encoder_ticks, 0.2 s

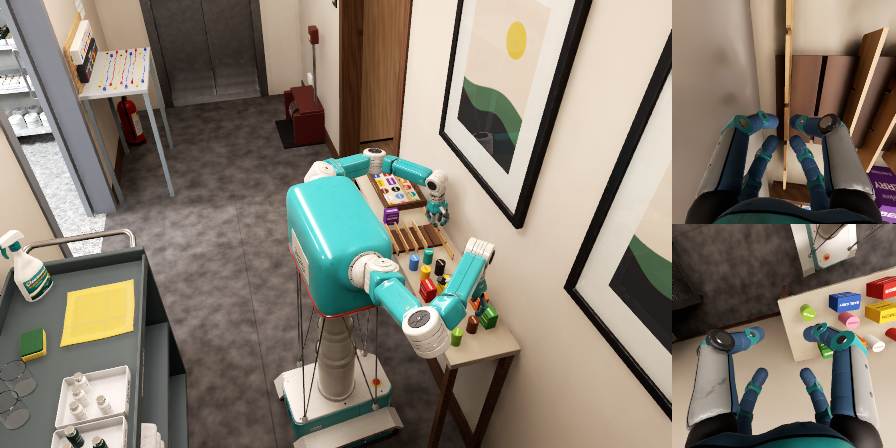R joints 82 116 -59 133 120 -95 15, 263 -411 1130, 0 -1 -100, 91 41 0, 59, tips 0 -36 123, 36 0 123, 0 36 123, -36 0 123. L joints 67 41 -60 93 -109 90 -80, 511 162 927, 13 -3 -99, -77 -63 -9, 22, tips 0 18 123, 17 0 123, 0 -18 123, -18 0 123. Torso joints 461. Base. Camera -431 -1201 2276, 26 72 -65, 94 -34 -1
2986,3372,1376,3560,3414,971,2217,59,0,-36,123,36,0,123,0,36,123,-36,0,123,2814,2517,1370,3108,805,3069,1143,22,0,18,123,17,0,123,0,-18,123,-18,0,123,461,0,0,2048

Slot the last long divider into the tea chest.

2986,3372,1376,3560,3414,971,2217,60,0,-36,122,37,0,123,0,37,123,-37,0,123,2809,2493,1356,3054,819,3067,1106,22,0,18,123,18,0,123,0,-18,123,-18,0,123,461,0,0,2048
